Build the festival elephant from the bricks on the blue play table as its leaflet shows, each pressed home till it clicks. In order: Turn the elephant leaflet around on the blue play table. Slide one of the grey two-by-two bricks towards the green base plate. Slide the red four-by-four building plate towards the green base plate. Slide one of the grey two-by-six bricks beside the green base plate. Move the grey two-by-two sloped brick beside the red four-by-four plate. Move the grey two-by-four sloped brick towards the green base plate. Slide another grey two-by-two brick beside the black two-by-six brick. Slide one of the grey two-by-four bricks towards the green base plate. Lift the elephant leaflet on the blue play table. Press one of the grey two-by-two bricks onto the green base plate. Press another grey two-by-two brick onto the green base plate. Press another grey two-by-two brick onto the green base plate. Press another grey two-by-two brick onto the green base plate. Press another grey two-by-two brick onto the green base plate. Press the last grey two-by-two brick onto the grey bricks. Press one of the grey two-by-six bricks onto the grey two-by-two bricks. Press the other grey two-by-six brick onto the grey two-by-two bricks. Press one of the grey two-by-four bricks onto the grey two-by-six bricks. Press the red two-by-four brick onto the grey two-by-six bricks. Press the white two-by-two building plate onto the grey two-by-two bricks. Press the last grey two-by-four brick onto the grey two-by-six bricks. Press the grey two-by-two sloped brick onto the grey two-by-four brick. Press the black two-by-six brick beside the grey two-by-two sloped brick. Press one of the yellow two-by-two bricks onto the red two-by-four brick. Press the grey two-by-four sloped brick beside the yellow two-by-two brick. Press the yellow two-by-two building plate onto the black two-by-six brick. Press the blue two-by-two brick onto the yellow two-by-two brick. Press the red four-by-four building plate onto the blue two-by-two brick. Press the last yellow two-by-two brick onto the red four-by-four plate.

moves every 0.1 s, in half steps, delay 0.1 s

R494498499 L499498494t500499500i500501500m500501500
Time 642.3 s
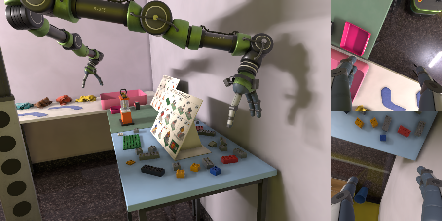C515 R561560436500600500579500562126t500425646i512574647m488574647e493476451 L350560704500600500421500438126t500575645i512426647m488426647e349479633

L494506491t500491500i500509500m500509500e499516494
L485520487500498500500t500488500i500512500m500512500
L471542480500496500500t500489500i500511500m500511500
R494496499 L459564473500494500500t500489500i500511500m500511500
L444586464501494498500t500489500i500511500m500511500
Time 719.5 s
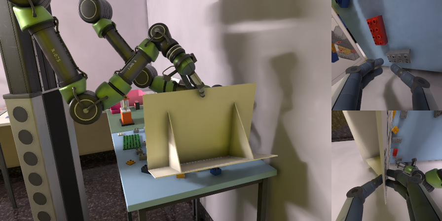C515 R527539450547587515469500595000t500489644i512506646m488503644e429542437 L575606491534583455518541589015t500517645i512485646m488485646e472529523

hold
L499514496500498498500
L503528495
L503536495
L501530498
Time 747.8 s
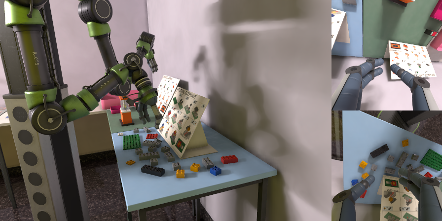C515 R479573468505598517439489579052t500465645i512534647m488534646e401546428 L477532637520592534457477587015t500517645i512485646m488485646e433544555

R466644450484538510500
R476634469484532510500
R485618481485526508500
R491590490489518507500
R495566495493514504500
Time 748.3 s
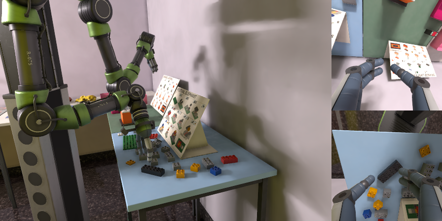C515 R474601459501600505461496592052t500465645i512534647m488534646e395546423 L477532637520592534457477587015t500517645i512485646m488485646e433544555

R497536497
R498516499498504500500
hold
hold
hold
B500500503
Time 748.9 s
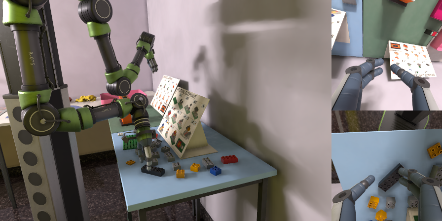C515 R473608459499600502466498594052t500465645i512534647m488534646e397546425 L477532637520592534457477587015t500517645i512485646m488485646e433544555

B500500511
B501500524
B501501538
B501501550
B501501560
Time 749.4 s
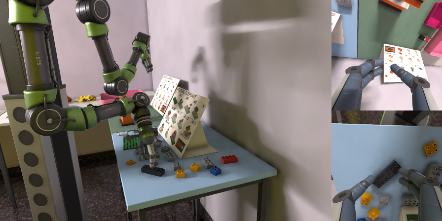C515 R476608465499600502459498591052t500465645i512534647m488534646e401546425 L465532643517592535450477584015t500517645i512485646m488485646e429544557

B501501569
B501501575
B501501579
B502501581
B502502582
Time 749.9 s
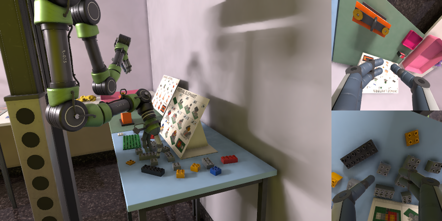C515 R479608488499600502437498578052t500465645i512534647m488534646e416546430 L423532657508592538431477568015t500517645i512485646m488485646e412544564

B502502579
B501501573
B501501566
B501501557
B501501546
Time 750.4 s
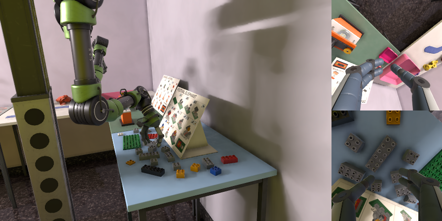C515 R476608511498600501419498559052t500465645i512534647m488534646e431546439 L379532660498592539415477548015t500517645i512485646m488485646e391544568

B501500533
B500500520
hold
hold
hold
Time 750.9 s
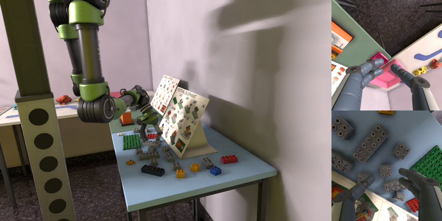C515 R474608518498600501414498551052t500465645i512534647m488534646e436546444 L364532659494592539412477541015t500517645i512485646m488485646e383544567

hold
R502522500t500501500i500498500m500498500
R506542499500502500500t500505500i500495500m500495500
R506552499
R501542498t500505500i500495500m500495500
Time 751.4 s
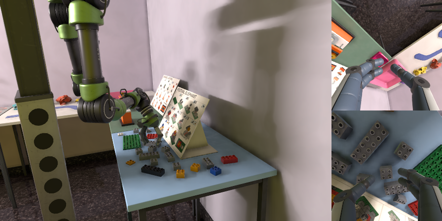C515 R475612518498600501415498552047t500467645i512532647m488531647e436546444 L364532659494592539412477541015t500517645i512485646m488485646e383544567

R500524498t500505500i500495500m500495500
Rt500505500i500495500m500495500
R500502498t500505500i500495500m500495500
Rt500505500i500495500m500495500
Rt500505500i500495500m500495500
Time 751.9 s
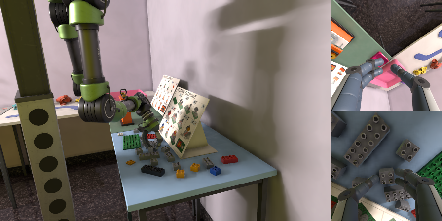C515 R475617518498600501415498552033t500475645i512524647m488524647e437546445 L364532659494592539412477541015t500517645i512485646m488485646e383544567

Rt500505500i500495500m500495500
Rt500504499i500497499m500497499
Rt500513495i500490496m500490496
Rt500522490i500483493m500483493
Rt500524489i500480493m500481493
Ri500480493m500480493
hold
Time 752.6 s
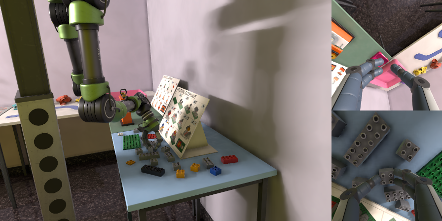C515 R475617518498600501415498552025t500479644i512522646m488522646e437546445 L364532659494592539412477541015t500517645i512485646m488485646e383544567

hold
R500490498
R500478498
R500460498
R496448501500496500500
R484448518500484500500
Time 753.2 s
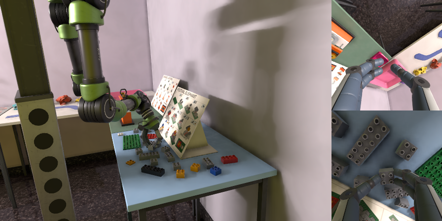C515 R475613518498600501415498552025t500479644i512522646m488522646e436546445 L364532659494592539412477541015t500517645i512485646m488485646e383544567

R469454544500470502500
R450464575500458502500
R437472599500454502500
R426482616500454502500
R422490623500454502500
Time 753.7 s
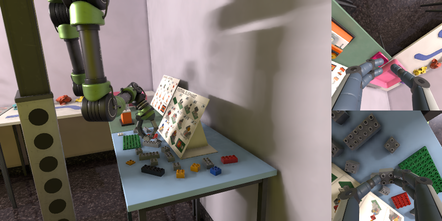C515 R468605529497600501406497533025t500479644i512522646m488522646e438546450 L364532658494592539412477541015t500517645i512485646m488485646e383544567

R419498626501454504500
R420506622501454504500
R429514607501458504500
R439518590503462503500
R454520568503468503500
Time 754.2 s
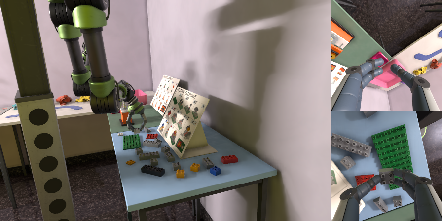C515 R451605556496600499400496499025t500479644i512522646m488522646e438544470 L364532659494592539412477541015t500517645i512485646m488485646e383544567

R468518547502474501500
R483512524502484501500
hold
hold
hold
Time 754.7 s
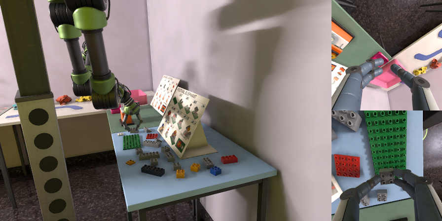C515 R444608566494600499402494482025t500479644i512522646m488522646e436542478 L364532659494592539412477541015t500517645i512485646m488485646e383544567

hold
hold
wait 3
R500510500501498498500
R502522500501498496500
R502530500
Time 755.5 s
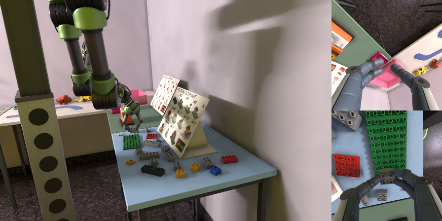C515 R445609566495600499402495482025t500479644i512522646m488522646e436542478 L364532659494592539412477541015t500517645i512485646m488485646e383544567

R502530500
R500522500
R500514498
R500508498
hold
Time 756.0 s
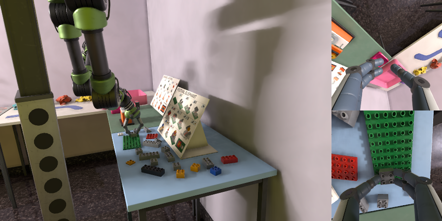C515 R445614567496600499402496481025t500479644i512522646m488522646e436542479 L364532659494592539412477541015t500517645i512485646m488485646e383544567

hold
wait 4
R499506496
R499514494
R499520494500500502500t500521491i500479492
R501522494
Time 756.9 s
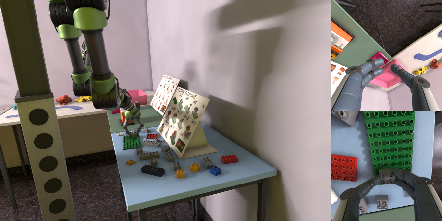C515 R445615567496600499402496481025t500479644i512522646m488522646e436542479 L364532659494592539412477541015t500517645i512485646m488485646e383544567

R500520492
hold
hold
Rt500523491i500481494
hold
R499514494t500517494i500485496m500485496
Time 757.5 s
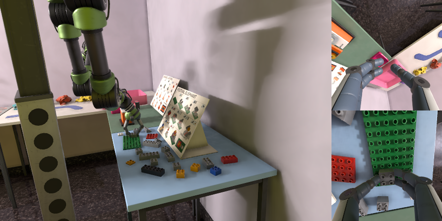C515 R445616567496600500402496481025t500479644i512522646m488522646e436542479 L364532658494592539412477541015t500517645i512485646m488485646e383544567

R499506494t500506498i500495499m500495499
R499496496t500499500i500501500m500501500
R499496496500500498500t500498500i500502500m500502500
Rt500497500i500503500m500503500
Rt500497500i500503500m500503500
Rt500497500
Rt500497501i500503500m500503500
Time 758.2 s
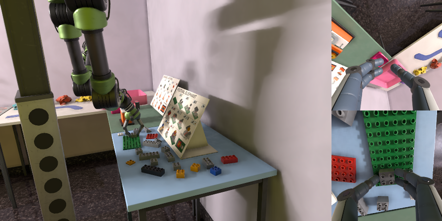C515 R445616567496600500402496481034t500475644i512526646m488526646e436542479 L364532659494592539412477541015t500517645i512485646m488485646e383544567

R500498498t500497501
Rt500497501i500502500m500502500
hold
Rt500498501m500501500
R500496498t500495501i500504500m500505500 L501496496t500504500i500495500m500495500
R500488498t500494500i500506500m500506500 L507482496500506502500t500513500i500487500m500487500
R500478498i500505500 L518464496499514504500t500518500i500482500m500482500
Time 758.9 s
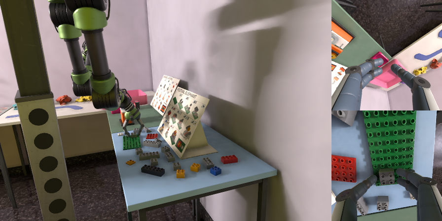C515 R445615567496600500402496481047t500467646i512531647m488532646e436542479 L365532658494592539412477541024t500521646i512480646m488480646e383544568

R500462498 L541446501497524507500t500514500
R501450496502504501500t500499500m500501500 L570438502496532509500
R516452482509520502500 L611442501494536510500
R535462465517540502500 L640450494492538510500
R561468443525564502500 L659468479491538506500
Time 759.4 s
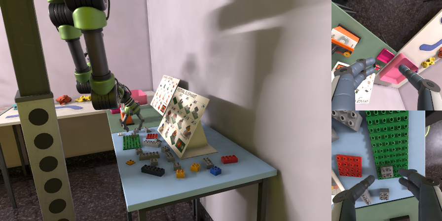C515 R446607565496600503401496487052t500465645i512534646m488534646e436543477 L378521659496593537423474558052t500535645i512466647m488466646e386542574

R576466429532580505500 L664484466491536504500
R588464418535592508500 L660504446488532503500
R592466411535594508500 L652518431488530503500
R595466406533594509500 L638532412486530501500
R596468402533594509500 L624544399486528501500
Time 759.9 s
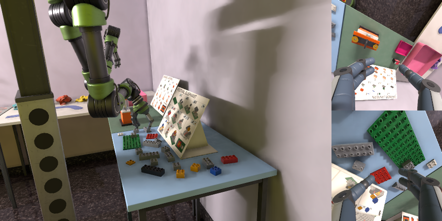C515 R464600551500596528412487545052t500465645i512534646m488534646e439546459 L413520650501595530441476577052t500535645i512466646m488466646e398540576

R596470400531594511500 L609558386485528499500
R595472396531592511500 L595570379487528499500
R594474392529592510500 L578584375487528499500
R591474388527592508500 L561596373488528501500
R586476385525592509500 L545608376488526501500
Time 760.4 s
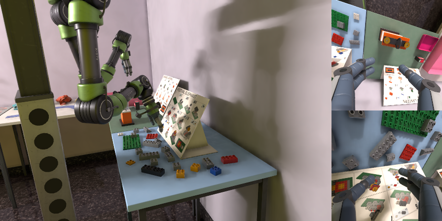C515 R487593527521587544468463587052t500465645i512534646m488534646e433546439 L437537623505598519461484591052t500535645i512466646m488466646e394545556

R582476384522592507500 L534620383487526499500
R577478381520592508500 L524632394485524499500
R575480380518592508500 L516640404486524501500
R570482377518590508500 L511650417486524503500
R565484376520590508500 L510656428487522505500
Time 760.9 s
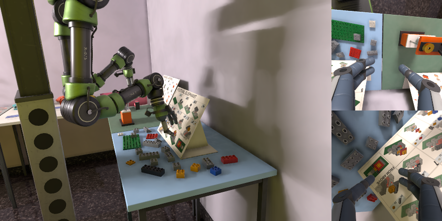C515 R503589503542583537525450583052t500465645i512534646m488534646e425544436 L442562602506599510477491597052t500535645i512466646m488466646e377546543

R559484373520592506500 L509662442487522507500
R555486374521592503500 L507660453487520507500
R552488373523592501500 L506648466489518505500
R548490372524590498500 L507628476491514504500
R544490371526592496500 L505598485493510504500
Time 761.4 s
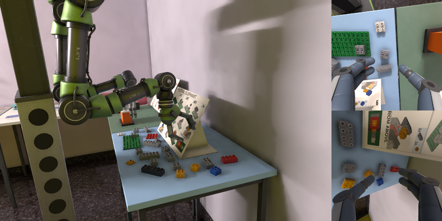C515 R517586476557580516571441539052t500465645i512534646m488534646e418544442 L444596590502600501492499600052t500535645i512466646m488466646e366545539

R539490370526592496500 L504570491496508501500
R535492369527592494500 L501540496498504500500
R533494367529590493500
R528496366529590493500
R526496365532590495500
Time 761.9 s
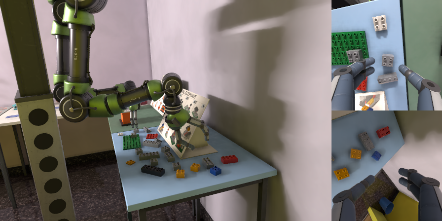C515 R526584444562577489571438468052t500465645i512534646m488534646e419544452 L445608589500600498496502600052t500535645i512466646m488466646e367545539

R520500364534590498500
R517500362536592498500
R511502364536592498500
R509502364538592497500
R504502368541592499500
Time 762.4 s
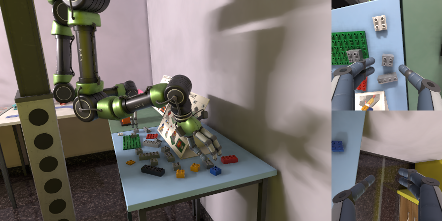C515 R529585414549582472529454416052t500465645i512534646m488534646e432546454 L445608589500600498496502600052t500535645i512466646m488466646e366545539

R502504370544592502500
R499504375549590507500
R498506379550588511500
R498506394546580512500
R498506412540570513500
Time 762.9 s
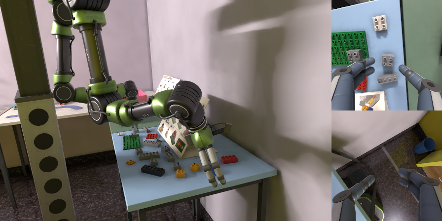C515 R530586390529593476474484405052t500465645i512534646m488534646e444546445 L445608589500600498496502600052t500535645i512466646m488466646e366545539

R498504437531554511500
R496502456522540507500
R496500476511522504500
R498498490504510501500
R498498499
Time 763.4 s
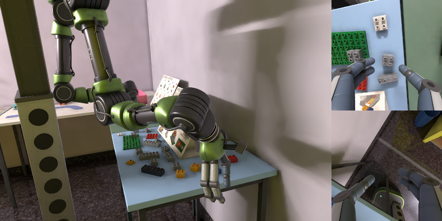C515 R529587378516598487444499417052t500465645i512534646m488534646e453544434 L445608589500600498496502600052t500535645i512466646m488466646e366545539

hold
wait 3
R497498505 L497500503
R495498505
L497502503
hold
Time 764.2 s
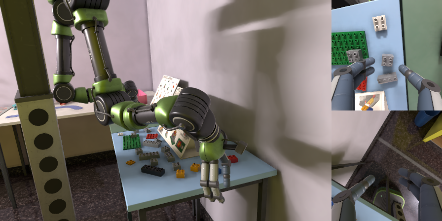C515 R529587379516598487444499417052t500465645i512534646m488534646e453544434 L445608589500600498496502600052t500535645i512466646m488466646e366545539

hold
hold
L499520502t500495500i500505500m500505500
L501542504500502498500
L501552504t500495500i500505500m500505500
L500542502t500495500i500505500m500505500
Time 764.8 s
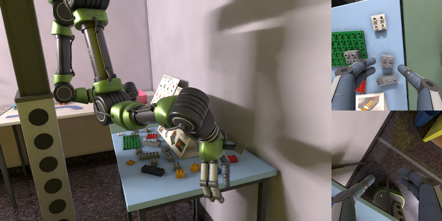C515 R529587379516598487444499417052t500465645i512534646m488534646e453544435 L445612589500600498497502600045t500531646i512470647m488470647e367545539

L498524500500500500500t500495500i500505500m500505500
L498510500t500495500i500505500m500505500
Lt500495500i500505500m500505500
Lt500495500i500505500m500505500
Lt500495500i500505500m500505500
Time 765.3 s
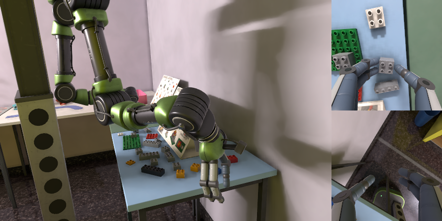C515 R529587379516598487444499417052t500465645i512534646m488534646e453544435 L445617589500600498497502600032t500525646i512476647m488476647e368545540

Lt500499500i500501500m500501500
L498500500t500490497i500507498m500507498
Lt500481492i500514495m500514495
Lt500474488i500520492m500520492
Lt500476489
Li500521492m500521492
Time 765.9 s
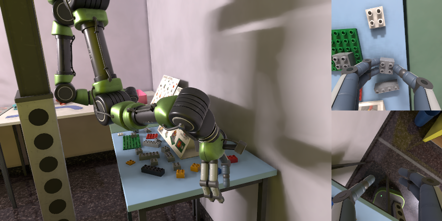C515 R529587379516598487444499417052t500465645i512534646m488534646e453544435 L445617589500600498497502600026t500521645i512478646m488478646e368545540

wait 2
L498490500
L498478500
L498460500
L497450497
L489452480498496500500
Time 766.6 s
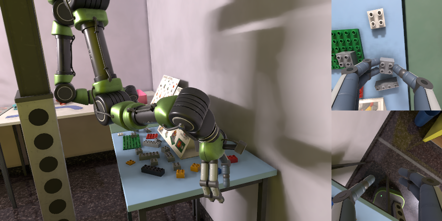C515 R529587379516598487444499417052t500465645i512534646m488534646e453544435 L446613589500600498497502600026t500520644i512478646m488478646e367545539

L480462457498490500500
L467476430496486499500
L461486411496484499500
L460498407496486499500
L464506418496488501500
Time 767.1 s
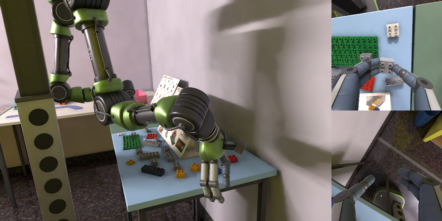C515 R529587379516598487444498417052t500465645i512534646m488534646e453544435 L441606579501600496490504599026t500520644i512478646m488478646e360543539

L471512437496490501500
L479512456496490501500
L488510474
hold
hold
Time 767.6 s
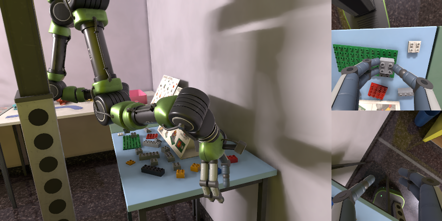C515 R529587379516598487444499417052t500465645i512534646m488534646e453544435 L436608566501600495482505598026t500520644i512478646m488478646e353542543

hold
hold
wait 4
L500504502
L500510502
L502518501
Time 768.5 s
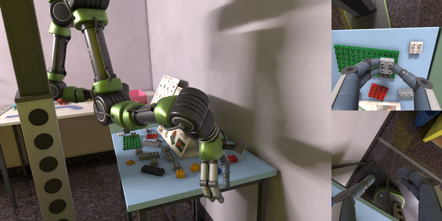C515 R529587379516598487444499417052t500465645i512534646m488534646e453544435 L436609565501600494482506598026t500520644i512478646m488478646e353542543

L502522501
L504522501
L502518501
L500514502
L499512502
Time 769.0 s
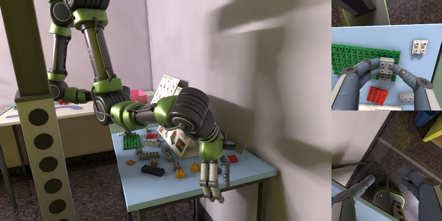C515 R529587379516598487444499417052t500465645i512534646m488534646e453544435 L437613566501600494482506598026t500520644i512478646m488478646e355542543

L499510502
L498508500
L498506500
Lt500478491
hold
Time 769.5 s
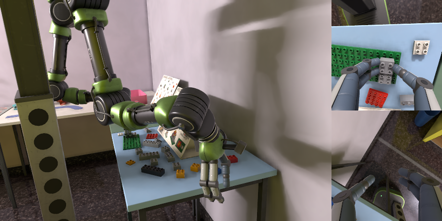C515 R529587379516598487444499417052t500465645i512534646m488534646e453544435 L437615566501600494482506598026t500521644i512478646m488478646e355542543

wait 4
L498508500
L498514500498500499500
L498520500
L496522501
L496522501498500499500
Lt500476489i500520493m500520493
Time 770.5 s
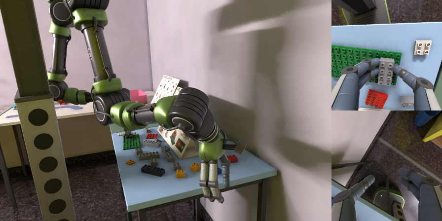C515 R529587378516598487444499417052t500465645i512534646m488534646e453544435 L437616566502600494482506598025t500521644i512478646m488478646e355542543

hold
hold
hold
L498504499500500502500t500483493i500516495m500516495
L500494498t500494499i500506499m500506499
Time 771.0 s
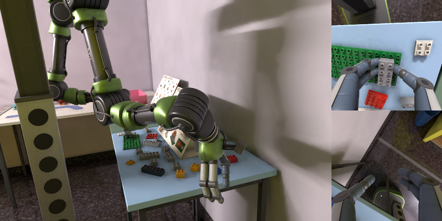C515 R529587378516598487444499417052t500465645i512534646m488534646e453544435 L437616566502600493482507598025t500520643i512478646m488478646e355542543

Lt500501500i500499500m500499500
L500494500t500502500i500498500m500498500
L498496500t500502500i500497500m500497500
Lt500503500i500496500m500496500
Lt500503500m500497500
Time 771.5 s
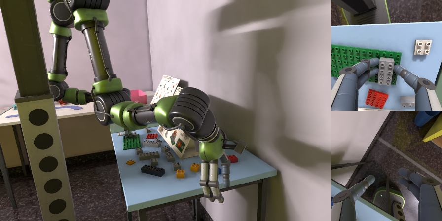C515 R529587379516598487444499417052t500465645i512534646m488534646e453544435 L437615566501600494482506598032t500523644i512475647m488475647e355542543

hold
Lt500503501m500499500
Lt500503501i500499500m500499500
Lt500503501m500499500
L498498500t500506501i500496500m500496500
L498490500t500507501i500494500m500494500
L498480500i500495500
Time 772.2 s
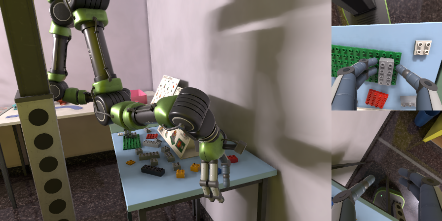C515 R529587379516598487444499417052t500465645i512534646m488534646e453544435 L437615565501600494482506598044t500531645i512470647m488470647e355542543

L498462500t500503500
L500452498500504500500
L505452486502520500500
L510462471506538501500
L520472444508558500500
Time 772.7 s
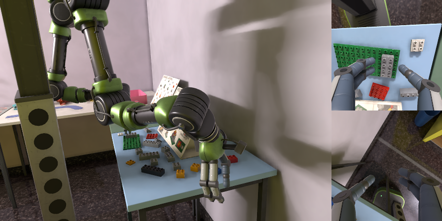C515 R529587379516598487444499417052t500465645i512534646m488534646e453544435 L437608565501600494485506599052t500535646i512466647m488466647e354542543

L531476421509570502500
L538482401507576503500
L544488389507576503500
L546496380505576505500
L548500374505576505500
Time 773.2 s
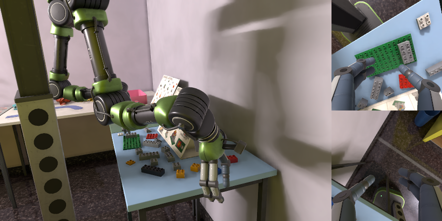C515 R529587379516598487444499417052t500465645i512534646m488534646e453544435 L444603548498600501534500594052t500535646i512466647m488466647e356542553

L550506373504576507500
L549514376504578507500
L542518391502574510500
L533522412502566508500
L522520437501552506500
